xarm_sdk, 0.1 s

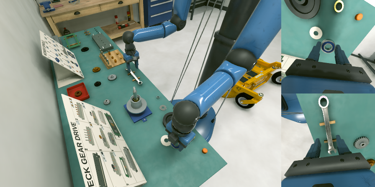R 421 -279 77, 0 0 -100, 100 1 0, 50. L 514 300 99, 1 1 -100, -19 98 0, 46. Base. Camera 720 439 673, -28 -60 -75, -87 49 -7
right.set_servo_cartesian([420.9, -278.8, 77.4, -179.8, 0.0, 90.5])
right.set_gripper_position(454)
left.set_servo_cartesian([513.6, 299.8, 98.7, 179.7, 0.5, -169.1])
left.set_gripper_position(417)
base.move(0.0, 0.0, 0.0)

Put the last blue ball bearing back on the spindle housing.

right.set_servo_cartesian([421.0, -278.9, 77.3, -179.8, 0.0, 90.5])
left.set_servo_cartesian([520.2, 254.0, 139.4, 180.2, -0.1, -175.6])
left.set_gripper_position(327)
base.move(-0.2, 0.0, 0.0)
